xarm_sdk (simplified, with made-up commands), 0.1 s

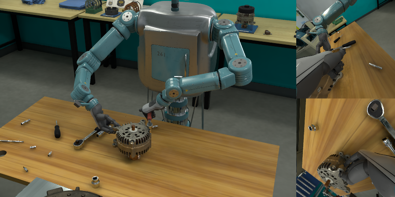R 563 -92 130, 13 99 1, 0 1 -100, 7, tips 19 38 123, 22 67 126, 4 53 121. L 437 23 100, -16 2 -99, -30 95 7, 0, tips 54 -100 78, 24 -43 57, 5 -40 54. Base. Camera 1671 512 958, -81 -33 -48, -37 93 -1
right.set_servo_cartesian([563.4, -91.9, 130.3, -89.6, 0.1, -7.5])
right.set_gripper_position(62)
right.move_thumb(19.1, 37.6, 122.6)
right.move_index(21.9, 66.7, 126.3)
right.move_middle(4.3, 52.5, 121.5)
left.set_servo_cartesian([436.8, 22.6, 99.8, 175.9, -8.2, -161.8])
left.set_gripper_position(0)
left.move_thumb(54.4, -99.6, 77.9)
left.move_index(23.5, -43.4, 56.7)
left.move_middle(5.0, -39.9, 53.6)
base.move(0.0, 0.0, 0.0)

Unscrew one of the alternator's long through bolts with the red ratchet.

right.set_servo_cartesian([562.0, -91.6, 126.2, -89.7, 0.5, -7.4])
right.set_gripper_position(4)
right.move_thumb(23.1, 67.6, 106.7)
right.move_index(20.4, 47.4, 120.1)
right.move_middle(4.3, 52.7, 121.6)
left.set_servo_cartesian([433.7, 65.1, 99.3, 175.9, -8.9, -182.3])
left.move_thumb(54.3, -99.6, 78.0)
left.move_index(23.5, -47.8, 54.9)
left.move_middle(4.7, -45.7, 52.3)
base.move(-0.1, 0.0, 0.0)
